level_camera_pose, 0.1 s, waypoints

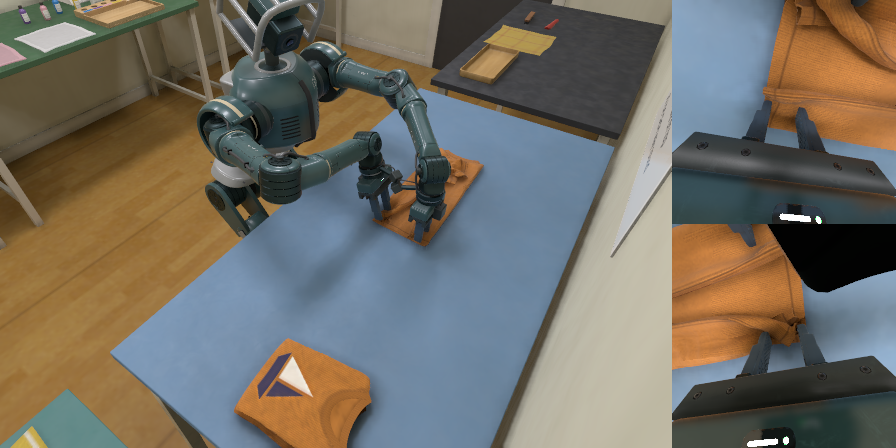R 130 821 885, 25 95 -18, -57 0 -82, 38. L 230 826 806, 0 100 -1, 57 0 82, 34. Base. Camera 1643, 0 70 71, 100 0 0
R533705471525595482443500418038 L558706451500600499557500582034 B500500500

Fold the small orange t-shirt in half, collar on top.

R533706471526595482443500418038 L558707451501600500558500582034
